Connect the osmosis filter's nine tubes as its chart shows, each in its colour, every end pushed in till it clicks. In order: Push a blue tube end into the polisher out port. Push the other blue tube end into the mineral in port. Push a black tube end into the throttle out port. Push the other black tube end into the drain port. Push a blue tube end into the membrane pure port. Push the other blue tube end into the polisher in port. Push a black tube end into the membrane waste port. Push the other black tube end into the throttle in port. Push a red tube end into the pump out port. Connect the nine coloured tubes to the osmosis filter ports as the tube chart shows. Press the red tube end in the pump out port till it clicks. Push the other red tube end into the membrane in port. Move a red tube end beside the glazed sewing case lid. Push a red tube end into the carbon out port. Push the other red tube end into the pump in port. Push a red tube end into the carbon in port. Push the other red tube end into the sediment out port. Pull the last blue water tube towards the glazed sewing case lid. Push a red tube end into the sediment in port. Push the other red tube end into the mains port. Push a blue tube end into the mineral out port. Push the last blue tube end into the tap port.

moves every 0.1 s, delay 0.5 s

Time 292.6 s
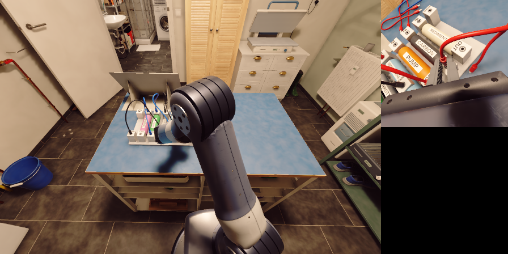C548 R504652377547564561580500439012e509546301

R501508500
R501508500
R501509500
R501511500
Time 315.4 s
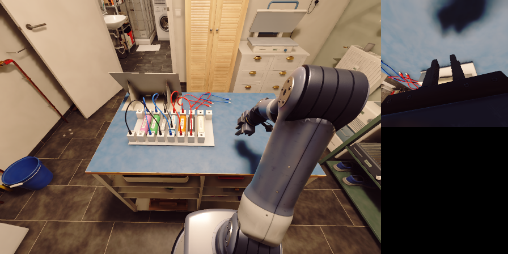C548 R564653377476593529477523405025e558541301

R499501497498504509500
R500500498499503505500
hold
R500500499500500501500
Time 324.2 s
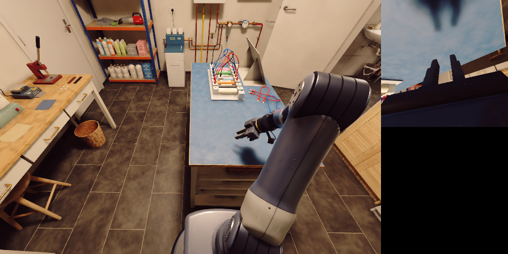C548 R564656373448581527454500411025e568546306

B500427512
B501427512
B501428512
B500430511
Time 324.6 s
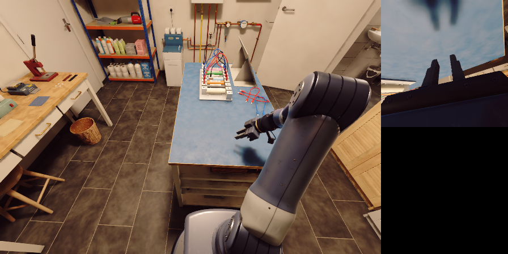C548 R564656373448581527454500411025e568547306

B500433511
B500434511
B500438510
B500442510
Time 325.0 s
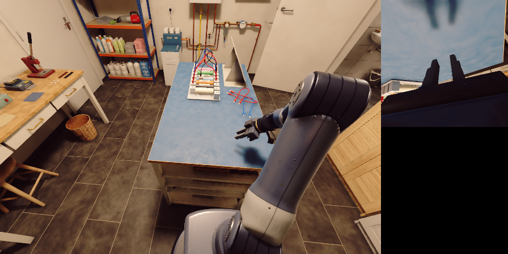C548 R564656373448581527454500411025e568547306

B500445509
B500448508
B500453508
B500459507
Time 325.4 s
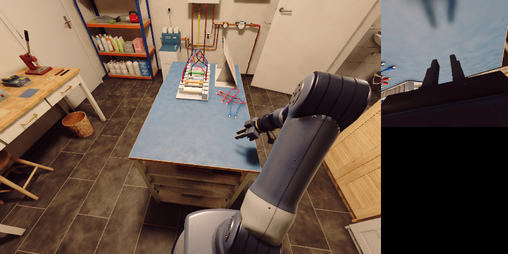C548 R564656373448581527454500411025e568547306

B500464506
B500469505
B500474504
B500480503
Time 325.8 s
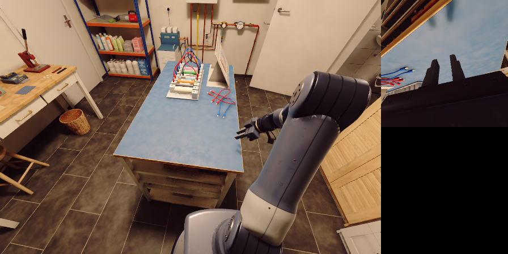C548 R564656373448581527454500411025e567547306

B500487502
B500493501
B500497502
B500496506
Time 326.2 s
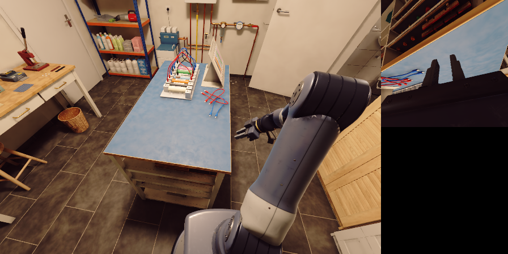C548 R564656373448581527454500411025e567547306

B500491513
B500486521
B501481528
B501476535
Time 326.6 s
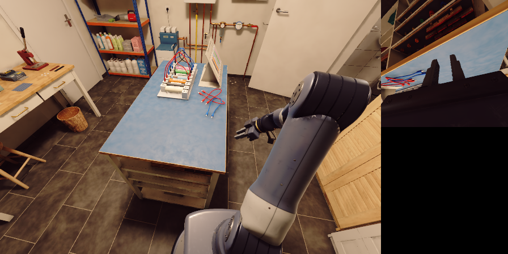C548 R564656373448581527454500411025e567547306

B501472542
B501468548
B502464554
B502460559
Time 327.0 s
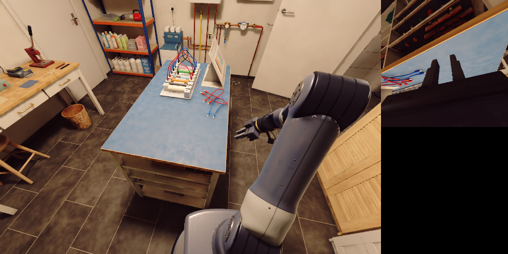C548 R564656373448581527454500411025e568547306

B503456565
B503453568
B503450573
B503449576
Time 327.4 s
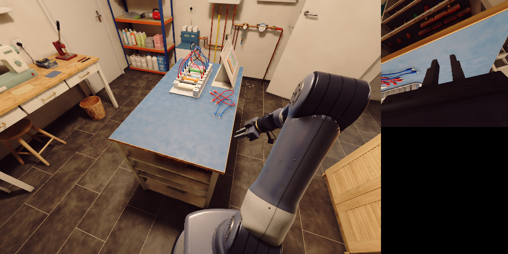C548 R564656373448581527454500411025e568546306

B504446580
B504445581
B505444583
B504445582
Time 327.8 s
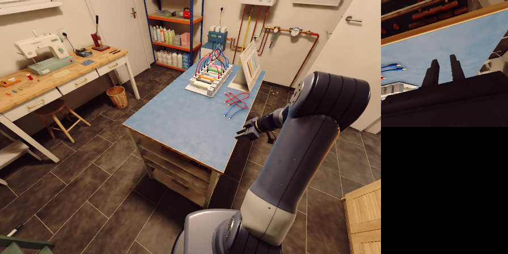C548 R564656373448581527454500411025e568546306

B504444584
B504443584
B504445582
B504447579
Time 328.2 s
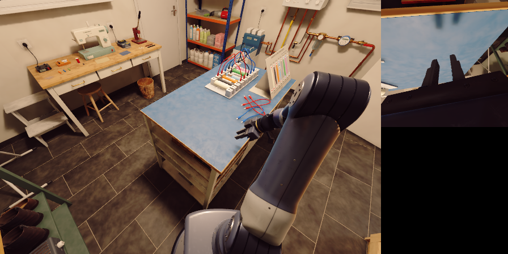C548 R564656373448581527454500411025e568547306

B504448576
B504450573
B503452570
B502456566
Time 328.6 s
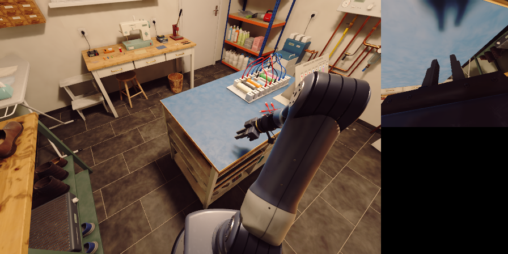C548 R564656373448581527454500411025e568547306

B502460561
B502463556
B502466549
B501471542
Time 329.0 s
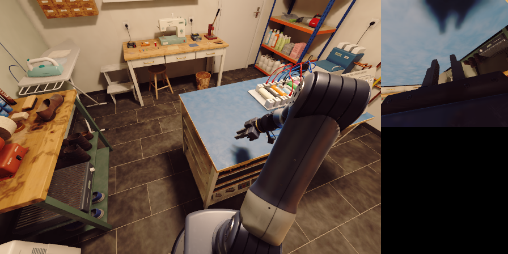C548 R564656373448581527454500411025e567547306

B501475537
B501481529
B500485522
B500490515
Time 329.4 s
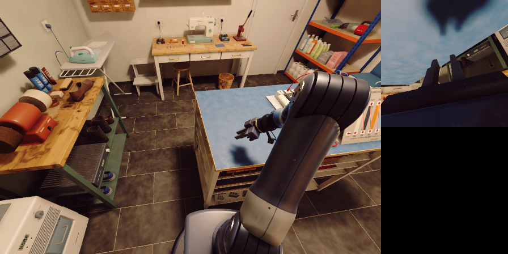C548 R564656373448581527454500411025e568547306

B500495508
B500496502
B500491500
B500483500
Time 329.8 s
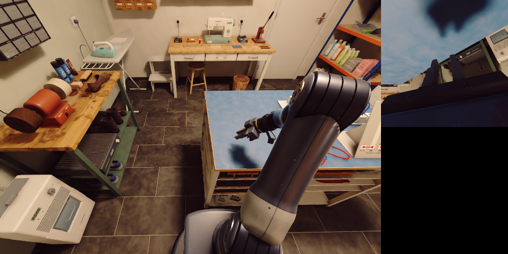C548 R564656373448581527454500411025e567547306

B501474501
B501466502
B501459502
B501451502
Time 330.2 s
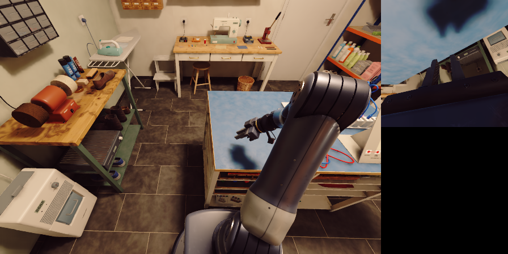C548 R564656373448581527454500411025e568546306

B501445502
B501441502
B502437503
B502433503
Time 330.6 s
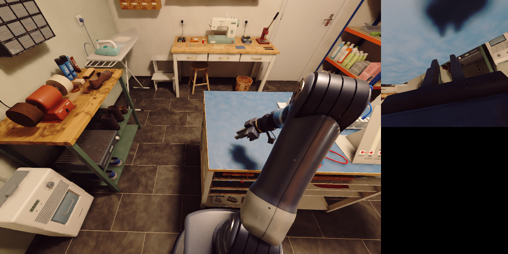C548 R564656373448581527454500411025e568546306

B502431503
B502431503
B502431503
B501431503
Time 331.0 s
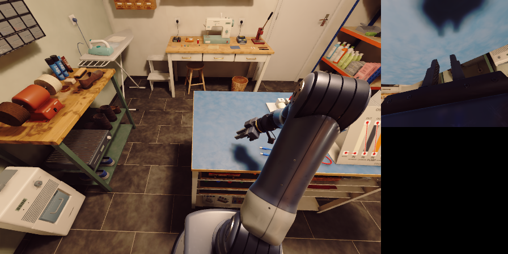C548 R564656373448581527454500411025e568547306

B501433503
B501438503
B502442502
B502447502
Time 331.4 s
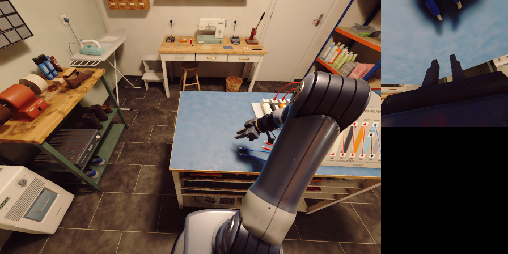C548 R564656373448581527454500411025e568547306

B501453502
B500460502
B501469501
B501477501
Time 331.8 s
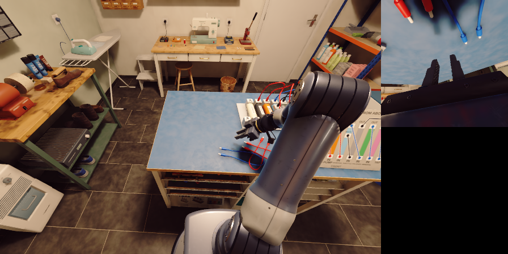C548 R564656373448581527454500411025e567547306

B500485501
B500493501
hold
hold
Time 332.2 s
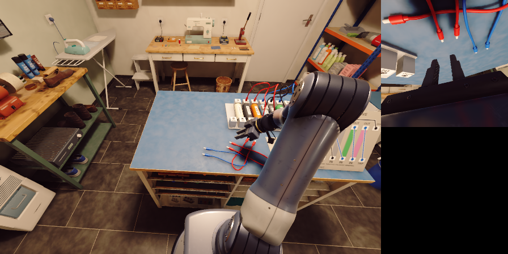C548 R564656373448581527454500411025e567547306

hold
hold
hold
B502508495
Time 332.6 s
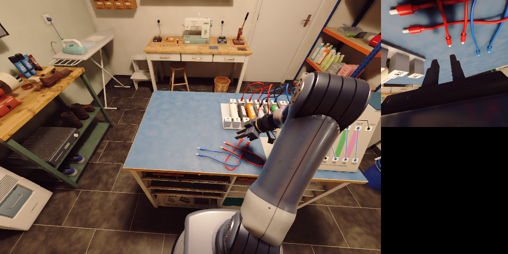C548 R564656373448581527454500411025e567547306

B506521488
B509530483
B508528484
B504516491
hold
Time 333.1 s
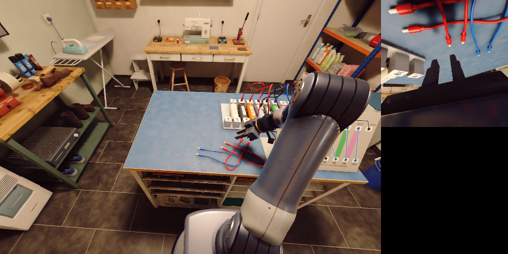C548 R564656373448581527454500411025e568547306

hold
hold
hold
R499503499
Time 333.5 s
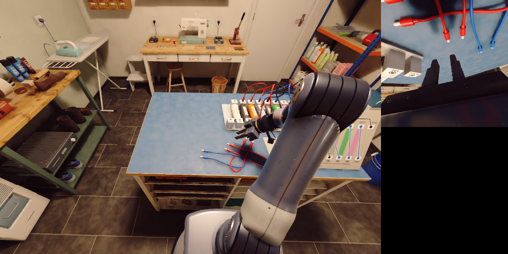C548 R564656373448581527454500411025e568546306

R500507499
R500512500
R500517500
R500519499
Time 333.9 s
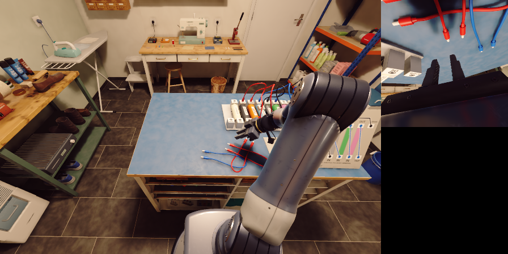C548 R564656373448581527454500411025e568547306

R500517499
R500512499
R500507499
R500503499
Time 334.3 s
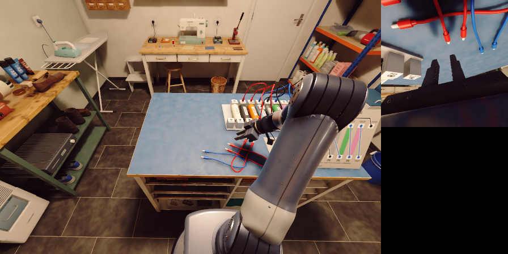C548 R564659373448581527454500411025e569548308

hold
hold
R498497497499501497500
R495495494498501495500
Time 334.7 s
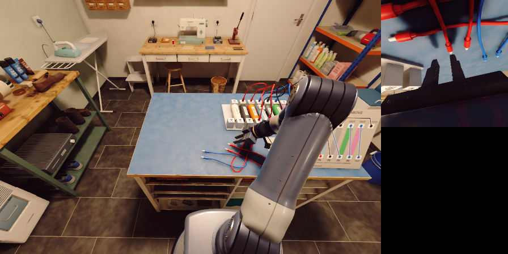C548 R564667373448581527454500411025e571552311

R494498492498501496500
R495503492498501497500
R497503495
hold
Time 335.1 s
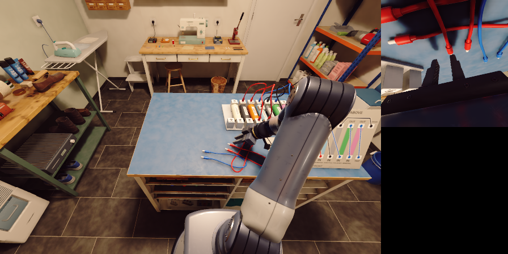C548 R564668373448581527454500411025e571552312

hold
R500504499
R501509499
R501513499
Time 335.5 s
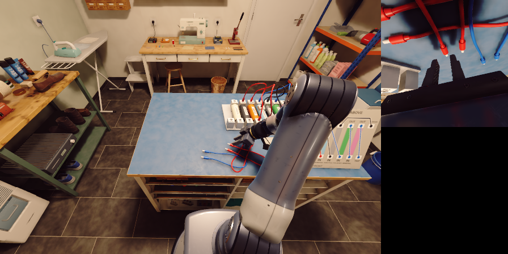C548 R562667371454585525452500412025e568549310

R501513499
R500511499
R500507499
R500503499
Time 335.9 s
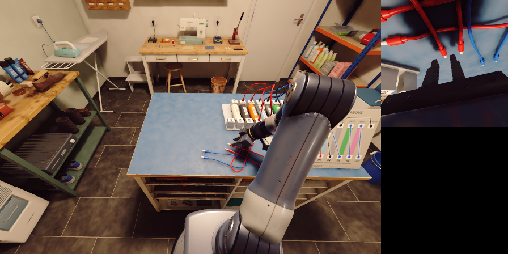C548 R561668370454585525453500412025e567549310

hold
hold
R500500499500501500475
hold
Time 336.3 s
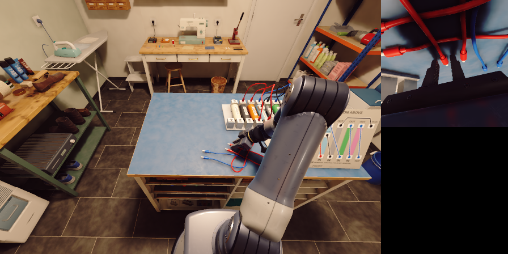C548 R562674370454585525453500412025e569553313

hold
R500499500
hold
hold
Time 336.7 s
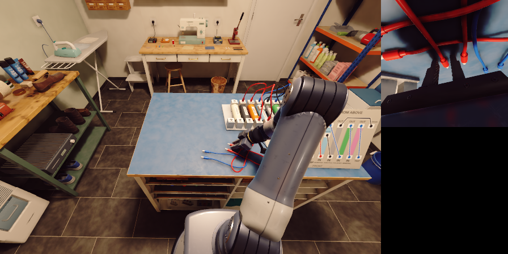C548 R562675370454585525452500412025e570553314

R501496499
R502490499
R504480498
R507471497500499499500
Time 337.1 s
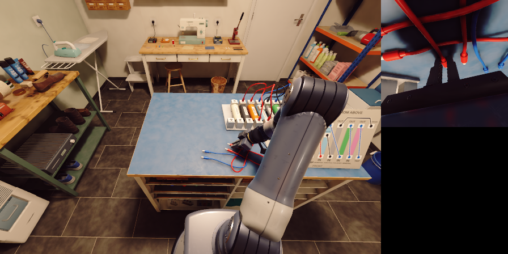C548 R562675370454585525452500412012e569553314

R509463496499499498500
R511456497498500497500
R511451498497500495500
R511449499497499493500
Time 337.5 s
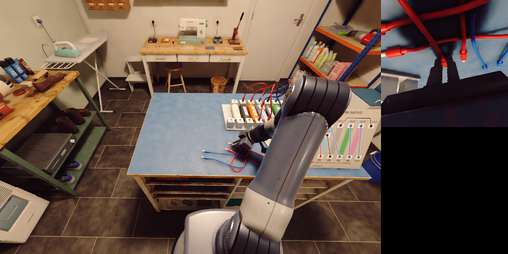C548 R562672369454585525452500412012e569552313

R509447499496499493500
R508448500496499493500
R506447500497499493500
R504448500497500494500
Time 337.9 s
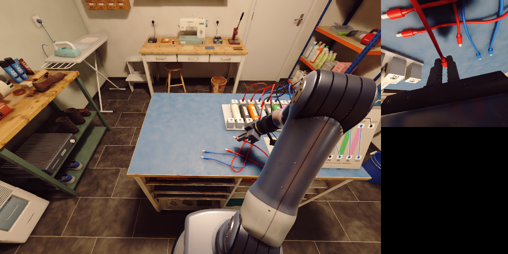C548 R567655369457587523452500412012e566544303

R503448500497500495500
R503449501497500495500
R503450500498500495500
R502451500498499495500
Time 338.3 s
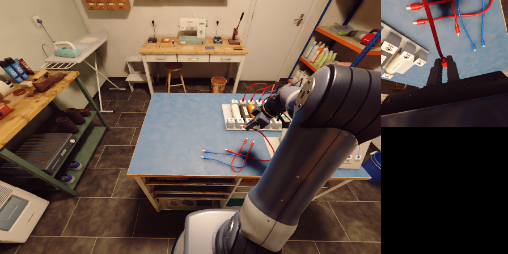C548 R571632369467593518454501411012e559537292

R502451500498499496500
R502452500497500496500
R501453500497500496500
R500454501498500496500
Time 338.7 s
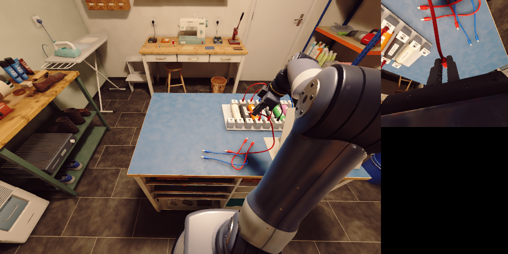C548 R572609369475596515453501411012e554534286

R501459500498500496500
R501465499499500497500
R500476499499500498500
R500485499
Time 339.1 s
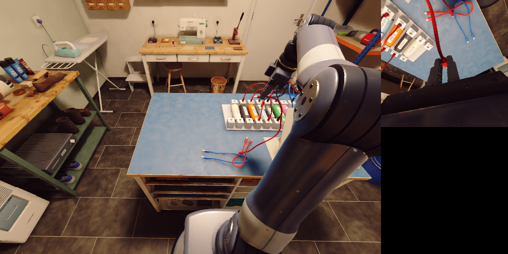C548 R573588370481598511454501411012e553533284

R500493499
hold
hold
hold
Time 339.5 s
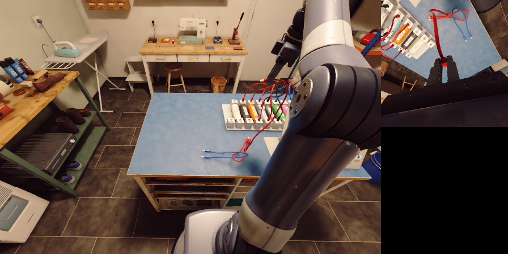C548 R573571370486599509454502411012e553534287

hold
hold
hold
hold
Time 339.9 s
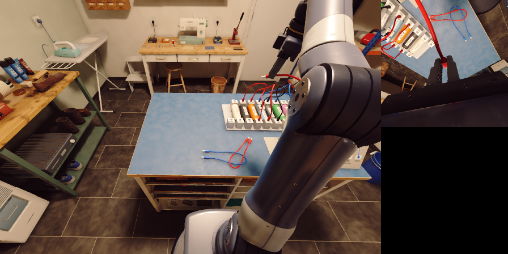C548 R573569370487599508454501411012e553534288

hold
hold
hold
hold
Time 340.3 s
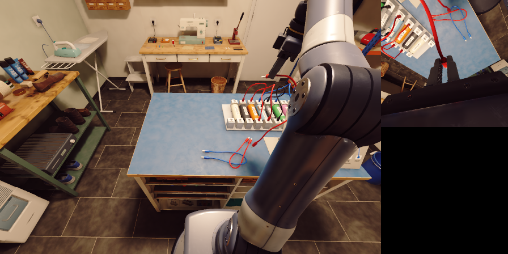C548 R573569370487599508454501411012e553534288

hold
hold
hold
hold
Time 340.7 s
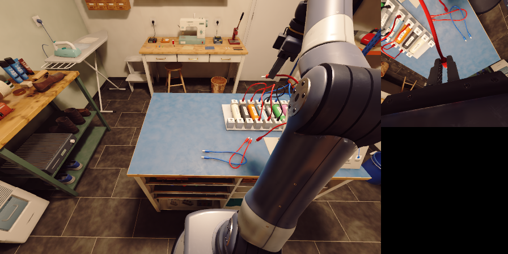C548 R573569370487599508454502411012e553534288

hold
hold
hold
hold
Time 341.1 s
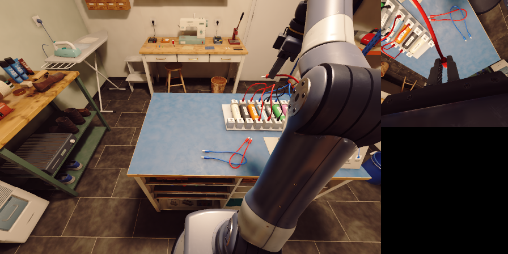C548 R573569370487599508454502411012e553534288

hold
hold
hold
hold
